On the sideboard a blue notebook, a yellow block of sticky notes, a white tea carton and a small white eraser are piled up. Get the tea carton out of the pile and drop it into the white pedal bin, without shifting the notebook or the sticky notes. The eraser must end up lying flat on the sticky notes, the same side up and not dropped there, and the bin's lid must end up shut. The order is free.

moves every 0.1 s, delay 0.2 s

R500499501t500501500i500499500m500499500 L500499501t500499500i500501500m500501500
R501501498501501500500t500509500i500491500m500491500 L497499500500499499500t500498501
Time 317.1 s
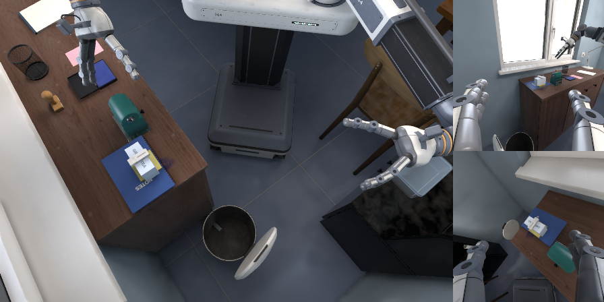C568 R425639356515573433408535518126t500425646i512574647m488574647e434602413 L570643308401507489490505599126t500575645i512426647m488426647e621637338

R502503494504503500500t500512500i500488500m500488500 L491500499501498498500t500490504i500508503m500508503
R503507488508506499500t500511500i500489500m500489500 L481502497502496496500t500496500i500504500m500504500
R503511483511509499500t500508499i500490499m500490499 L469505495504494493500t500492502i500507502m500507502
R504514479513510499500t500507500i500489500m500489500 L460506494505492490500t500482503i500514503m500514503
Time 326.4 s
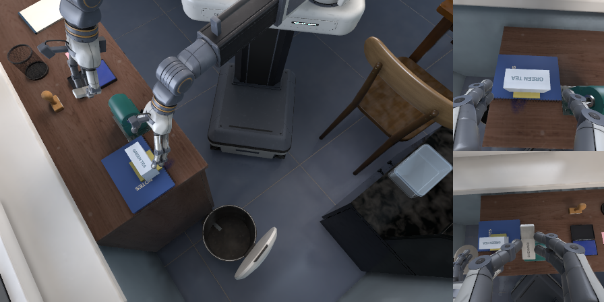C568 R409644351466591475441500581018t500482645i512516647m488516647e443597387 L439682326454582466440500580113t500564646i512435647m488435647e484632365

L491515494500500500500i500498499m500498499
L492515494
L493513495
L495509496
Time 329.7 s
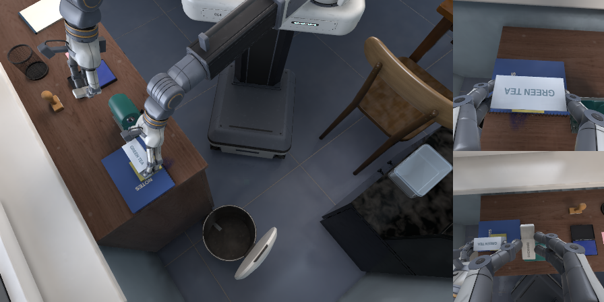C568 R409644351466591475441500581018t500482645i512516647m488516647e443597387 L435683320454582465440500580095t500557646i512445647m488445647e482631359

R501498500 L549497472500496500500
R503497497501500499500 L551501471500496500500
R507495492502500497500 L552503470500496499500
R513493482504500494500 L551505470500496499500
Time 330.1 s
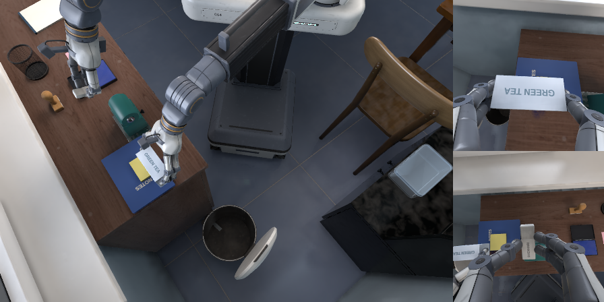C568 R409644351466591475441500581018t500482645i512516647m488516647e443596386 L453679310456582464436500577095t500557646i512445647m488445647e497629351

R519490474506500492500 L550509471500496499500
R522488468507500490500 L548516472500496500500
R524487466508500489500 L546523474500496500500
R524487465508500488500 L541532477500496500500
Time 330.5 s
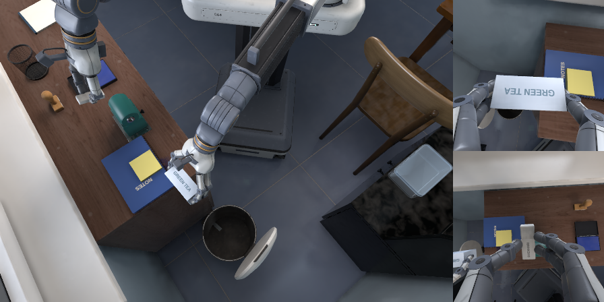C568 R415641343474595482441500581018t500482645i512516647m488516647e442591373 L473683298459583462432500574095t500557646i512445647m488445647e512633342

R525487465509500488500 L534540480500497499500
R523487467508500489500 L527547485500498499500
R521489470507500490500 L521552489500498500500
R515491479505500492500 L514555494500498500500
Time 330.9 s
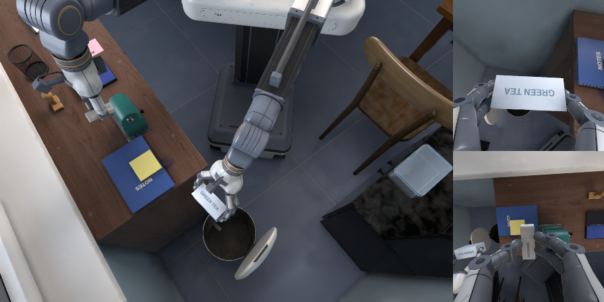C568 R425636329490599493441499581018t500482645i512516647m488516647e441584352 L489697288461583460429500570095t500557646i512445647m488445647e523646335

R510494487503500495500 L510556496500498500500
R505496495 L507556497
R503498499500500499500 L506556498500498500500
L506552498
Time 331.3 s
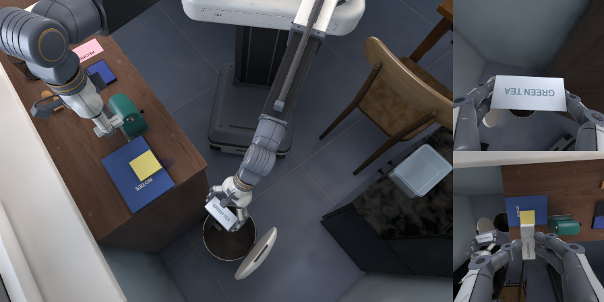C568 R431634321499600500441500581018t500482645i512516647m488516647e441581343 L494720285461583459427500569095t500557646i512445647m488445647e526666333

L505546498
L504533498500499499500
R500498501 L503521500
L501508501
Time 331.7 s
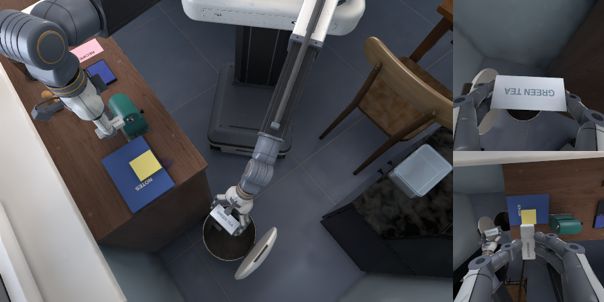C568 R431634321500600500441500581018t500482645i512516647m488516647e441582343 L496741284462583459426500568095t500557646i512445647m488445647e527682331

L501502501
hold
hold
hold
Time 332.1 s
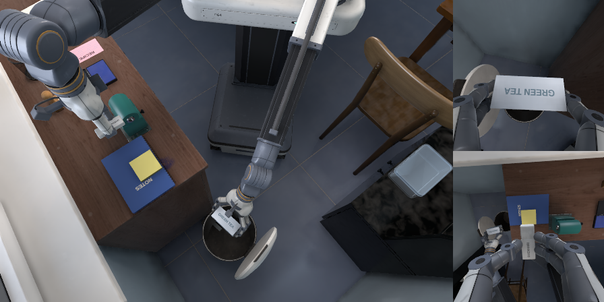C568 R431634321500600500441500581018t500482645i512516647m488516647e441581343 L496745284463583459426500567095t500557646i512445647m488445647e527684331

hold
L500498500
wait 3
R500500501 L500500501
R500503501e500505499 L500503501e501505500
R501509501e500511499 L500509501e500511500
R501514501e500516500 L501514500e501516500
R501519501e500520500 L501519500e500521500
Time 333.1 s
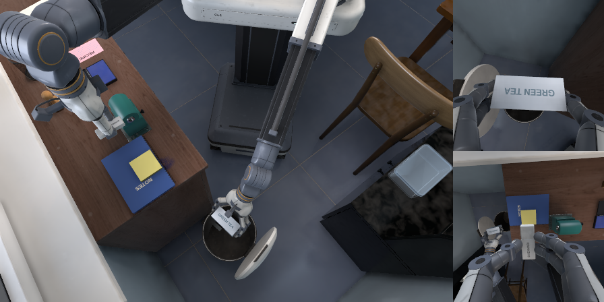C568 R431636321500600500441500581018t500482645i512516647m488516647e441583342 L496747284463583459426500567095t500557646i512445647m488445647e527686331

R500523501e500524500 L501523501e501524500
R501524502e500525500 L500523501e500526500
R501522502e500524500 L500522501e500524500
R501520501e500522500 L500519500e500522500
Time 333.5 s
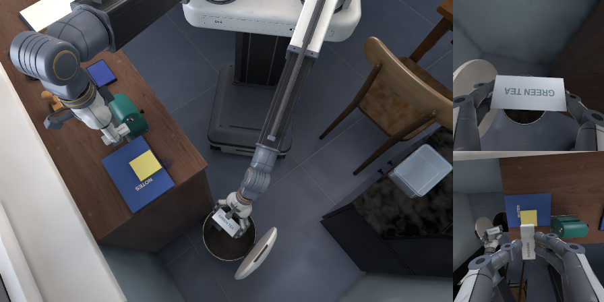C568 R431645321500600500441500581018t500482645i512516647m488516647e441593343 L497757284463583459426500567095t500557646i512445647m488445647e527696331

R500521501e500523499 L500521501e501524500
R500522501e500524499 L500522500e501525500
R500522501e500524499 L500523501e501525500
R501522501e501523500 L501522500e500524500
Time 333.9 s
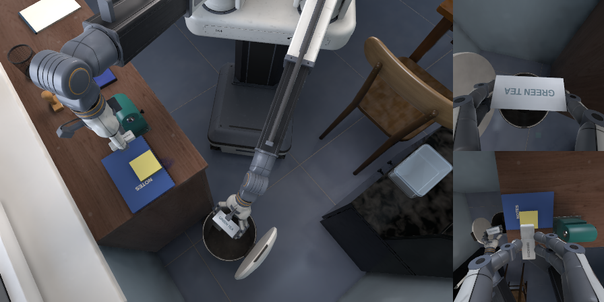C568 R431655321500600500441500581018t500482645i512516647m488516647e441602343 L496766284463583459426500567095t500557646i512445647m488445647e527705331

R501520501e500522499 L501520501e501522500
R501519501e500521499 L500518501e501521500
R500519501e500521499 L500519501e500521500
R500521501e500523499 L500521500e501524500
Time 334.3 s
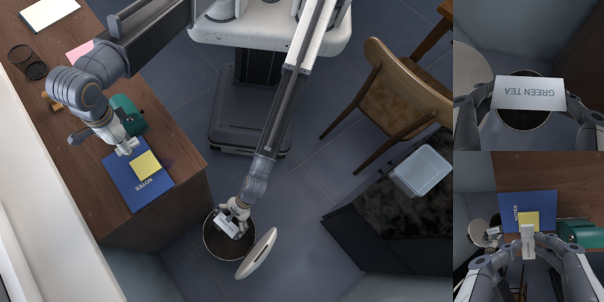C568 R431664321500600500441500581018t500482645i512516647m488516647e441611343 L497775284463583459426500567095t500557646i512445647m488445647e527714331

R500521501e500523499 L500521500e501523499
R501521501e500523499 L500520500e501523500
R501519501e500520499 L500518501e500521500
R501517501e500519499 L501518501e500520500
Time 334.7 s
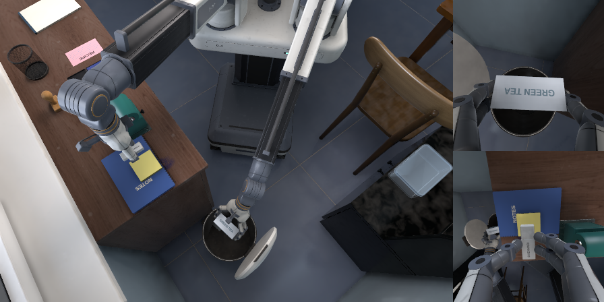C568 R431673321500600500441500581018t500482645i512516647m488516647e441620343 L496784284463583459426500567095t500557646i512445647m488445647e527723331

R500519501e500521499 L501520501e501522500
R500521501e500522499 L500520500e501523499
R500522501e500523499 L500521500e500523499
R501518501e500520499 L500518500e500521500
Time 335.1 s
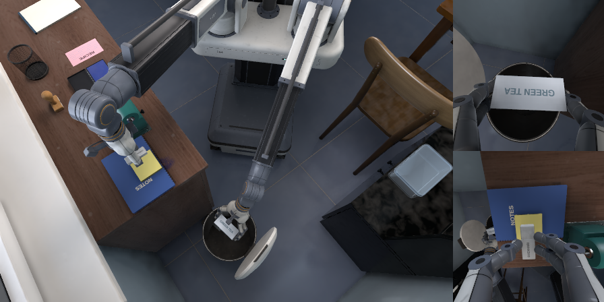C568 R431681321500600500441500581018t500482645i512516647m488516647e441629343 L497793284463583459426500567095t500557646i512445647m488445647e527732331

R501514500e500517499 L500515501e500517500
R501510500e500512499 L500510501e501513500
R500505501
hold
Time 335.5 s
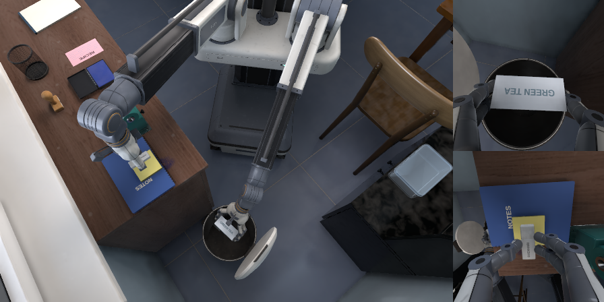C568 R431688321500600500441500581018t500482645i512516647m488516647e441636342 L496800284463583459426500567095t500557646i512445647m488445647e527739331

hold
hold
L501500500
hold
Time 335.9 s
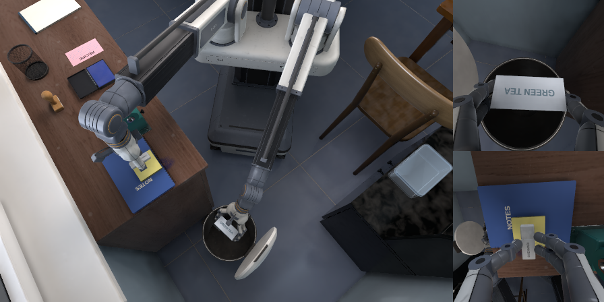C568 R431689321500600500441500581018t500482645i512516647m488516647e441636343 L496800284463583459426500567095t500557646i512445647m488445647e527739331

R501500501
R501504501
R501510501500499500500
R501516502
R501518502 Li500506500m500508501
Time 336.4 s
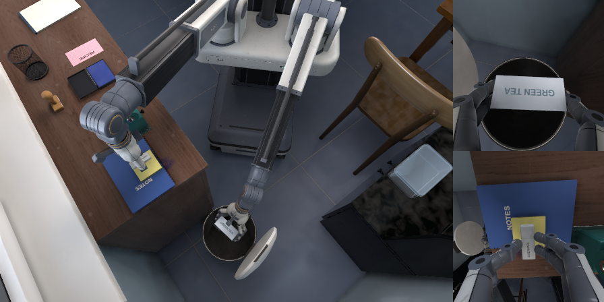C568 R431691321500600500441500580018t500482645i512516647m488516647e441638343 L497800284463583459426500567095t500557646i512445647m488445647e527739331

R501517502
R500514501
R500510501
R500506501t500505498i500495498m500495498 Lt500494500i500504500m500506500
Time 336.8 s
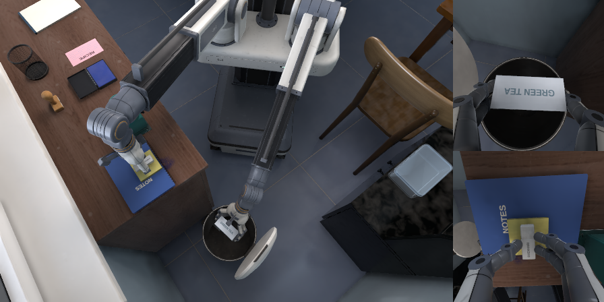C568 R431698321500600500440500580018t500482645i512516647m488516647e441644343 L497800284463583459426500567095t500557646i512445647m488445647e527739331

Rt500501500i500499500m500499500 Lt500499500i500501500m500501500
Rt500499500i500501500m500501500 Lt500501500i500499500m500499500
R501499500t500498500i500503500m500503500 Lt500502500i500498500m500497500
Rt500497500i500504500m500504500 Lt500503500i500496500m500496500
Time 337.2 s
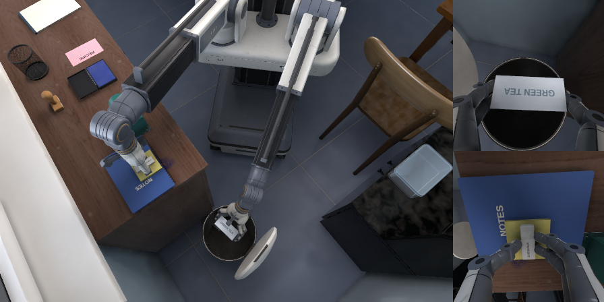C568 R431700321500600500440500580019t500481646i512517647m488517647e441646343 L497800284463583459426500567097t500558645i512444646m488444647e527739331

Rt500495500i500507500m500507500 Lt500505500i500494500m500495500
Rt500494500i500507500m500507500 Lt500510500i500489500m500490500
Rt500495500 Li500491500
hold
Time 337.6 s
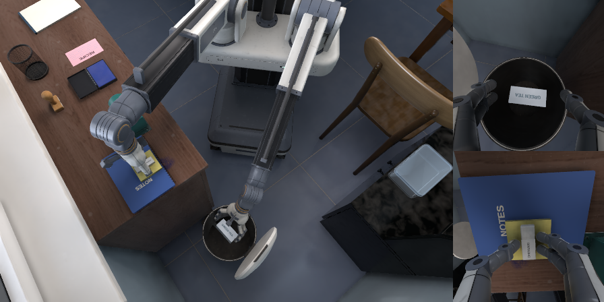C568 R431700321500600500440500580030t500476646i512523647m488523647e441646343 L497800284463583459426500567109t500564646i512438647m488438647e527739331

hold
hold
hold
hold
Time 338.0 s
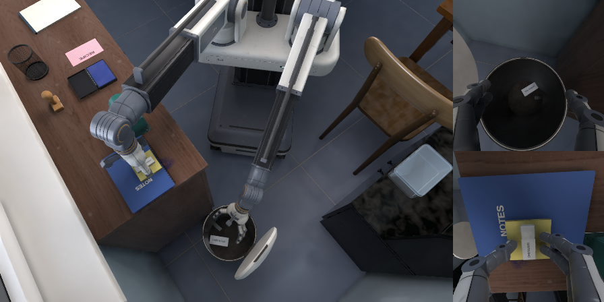C568 R431700321500600500440500580036t500473646i512526647m488526647e441646343 L497800284463583459426500567120t500569645i512432646m488432647e527739331

hold
R500493501 L501493500t500502500i500498500m500498500
R500486501 L502485499
R501478501 L504472498499499501500t500501500i500499500
R501473501 L505460497
R502469502498500502500 L506450495499498501500
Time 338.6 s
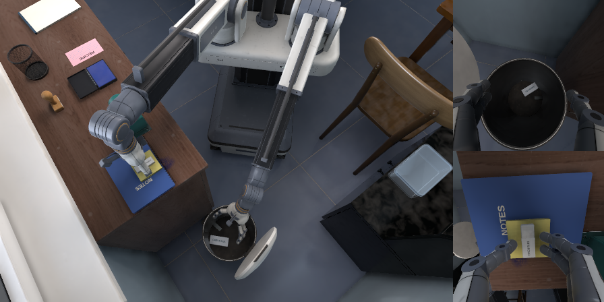C568 R431697321500600500440500580036t500473646i512526647m488526647e441642343 L497797283463583459426500567124t500571645i512430646m488430647e528735331

R503468503496500505500 L507445494
R506467505493500510500 L507443495
R507467505491500514500 L508442495500499501500
R509466506489500515500 L509443493500498501500
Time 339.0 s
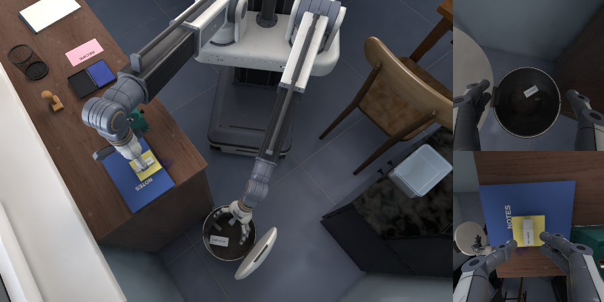C568 R432685322496600496440500580036t500473646i512526647m488526647e445632347 L500777281463582457424500565124t500571645i512430646m488430647e530717331

R508466506489500515500 L512444491499498501500
R509467507488500515500 L517449486499498500500
R508469507489500515500 L525456480
R507475506491500512500 L534469472
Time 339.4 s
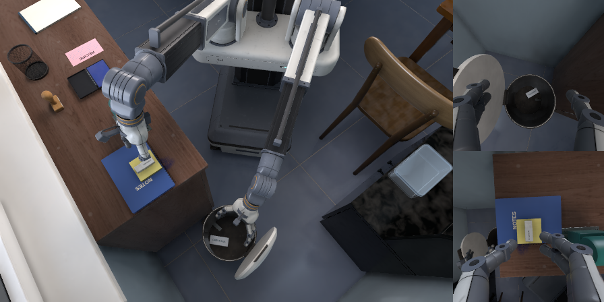C568 R434672323475595482440500580036t500473646i512526647m488526647e458625357 L504754278463582456423500564124t500571645i512430646m488430647e534699329

R505482503494500508500 L539484468
R502490502497500504500 L537503470
R501495501499500502500 L531518475
L519532485
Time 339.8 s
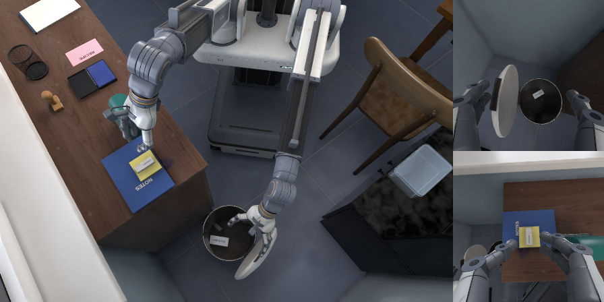C568 R437663325462588471440500580036t500473646i512526647m488526647e466622363 L517745267464582456423500563124t500571645i512430646m488430647e546693318

L507539495
L495539505
L487533512
L479520519
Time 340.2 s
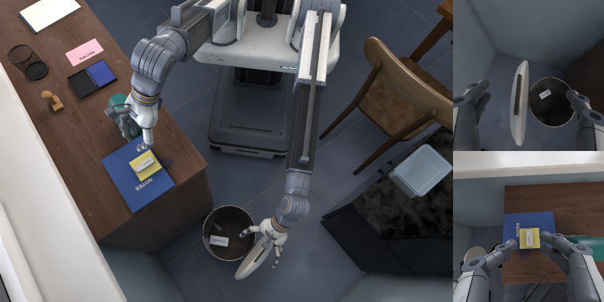C568 R437662325461587471440500580036t500473646i512526647m488526647e466622363 L524758262464582456423500563124t500571645i512430646m488430647e549706314

L474507523
L471500525
L470499525
L471500525
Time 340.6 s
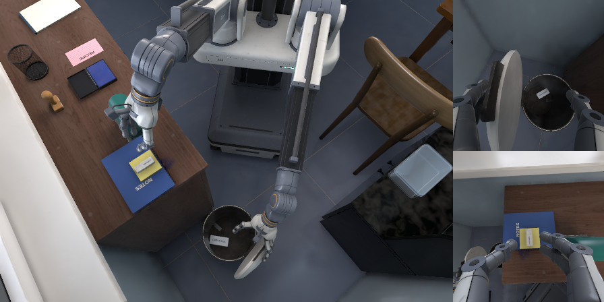C568 R437662325461587471440500580036t500473646i512526647m488526647e466622363 L515765269464582455422500563124t500571645i512430646m488429646e541711322

L471501525500500501500
L471503525m500502501
L471505524
L472505524m500502501
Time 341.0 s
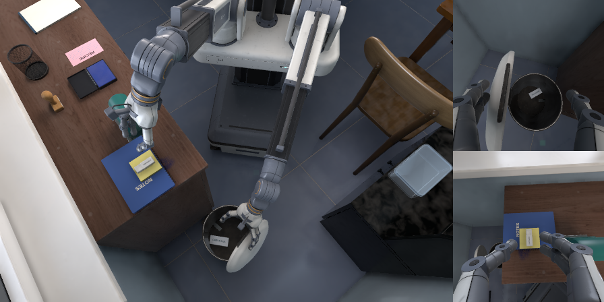C568 R437662325461588471440500580036t500473646i512526647m488526647e466622363 L503766279464582455422500563124t500571645i512430646m488429646e532711331

L475502524m500501500
L485487522501500499500
L496470517
L506458512502500499500m500499500
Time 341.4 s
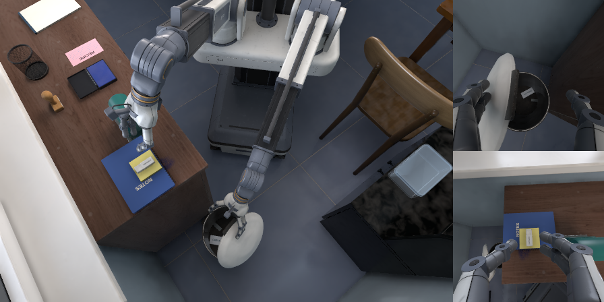C568 R437662325461588471440500580036t500473646i512526647m488526647e466622363 L492768288463582455422500563123t500571645i512430646m488431647e523711339

L511455509502500499500
L513455507502500499500
L512459507502500499500
L509469505
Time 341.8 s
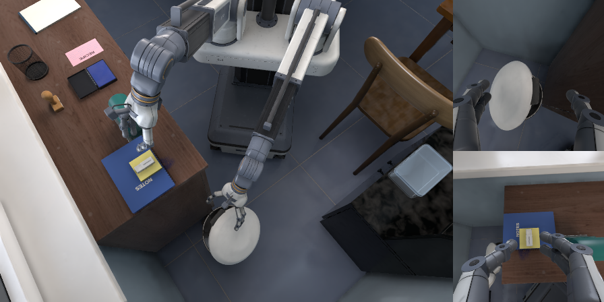C568 R437662325461588471440500580036t500473646i512526647m488526647e466622363 L495752293465583457422500563124t500571645i512430646m488430647e526696343

L506479503501500499500
L503489502
hold
hold
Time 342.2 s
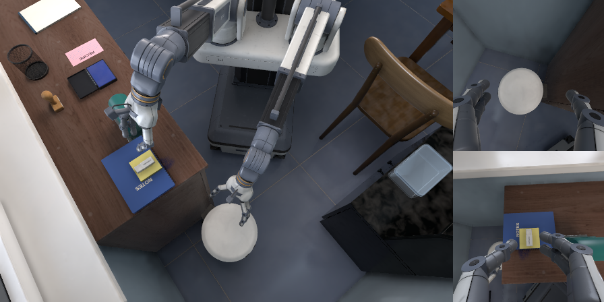C568 R437662325461588471440500580036t500473646i512526647m488526647e466622363 L498741295466585459422499563124t500571645i512430646m488430647e528688343

L500499500
hold
hold
hold
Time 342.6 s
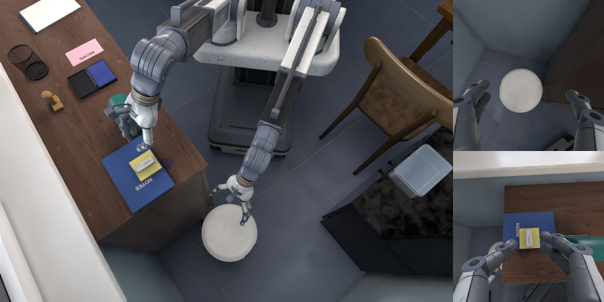C568 R437662325461588471440500580036t500473646i512526647m488526647e466622363 L498741295466585459422499563124t500571645i512430646m488430647e528688343

hold
hold
hold
hold
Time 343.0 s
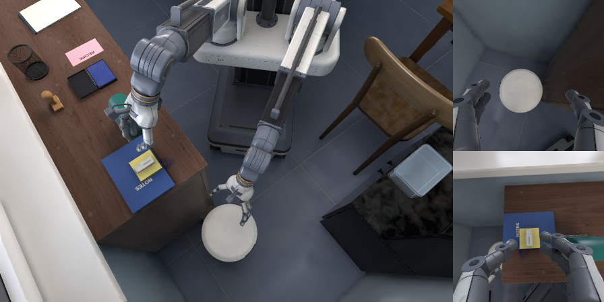C568 R437662325461588471440500580036t500473646i512526647m488526647e466622363 L498741295466585459422499563124t500571645i512430646m488430647e528688343

done
